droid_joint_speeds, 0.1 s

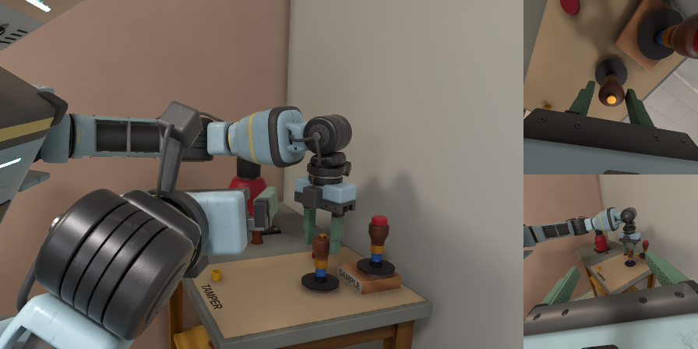R joints 66 22 -5 118 -82 76 -33, 481 -101 279, 14 99 -9, 99 -13 10, 110. L joints 113 35 -74 68 -100 98 77, 636 282 91, 0 0 -100, 71 -71 0, 51. Torso joints 359. Base. Camera 546 -572 416, -3 97 -22, 100 4 2

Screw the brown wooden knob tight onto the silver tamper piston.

[0.00, 0.00, 0.00, -0.01, 0.01, 0.00, -0.01, 0.00, -0.03, -0.08, 0.09, -0.10, -0.07, 0.12, 2.17, 0.53, 0.000, 0.000, 0.000, 0.00]
